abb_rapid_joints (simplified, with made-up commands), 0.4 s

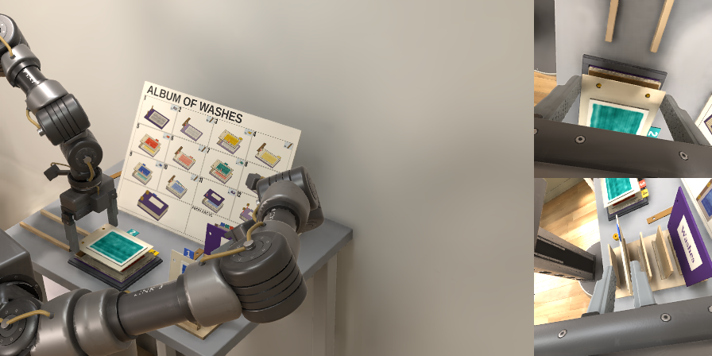R joints 124 49 -121 100 -45 60 -111, 478 -227 153, -28 67 -68, 96 16 -24, 20. L joints 122 17 -110 126 -64 19 117, 409 116 53, 0 0 -100, 99 15 0, 99. Torso joints 528. Camera -325 -1206 1136, 57 61 -54, 72 -69 -2
T_ROB_R: MoveAbsJ [124.2,48.5,-121.0,100.1,-45.3,60.0,-110.8], v10, fine, tool0;
T_ROB_R: g_MoveTo 19.8;
T_ROB_L: MoveAbsJ [121.8,16.7,-109.7,125.7,-64.4,19.2,116.6], v10, fine, tool0;
T_ROB_L: g_MoveTo 99.4;
Set_torso [528.1];

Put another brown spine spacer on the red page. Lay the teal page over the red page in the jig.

T_ROB_L: MoveAbsJ [120.5,16.5,-110.2,125.8,-64.2,17.5,116.8], v30, fine, tool0;
T_ROB_L: g_MoveTo 96.0;
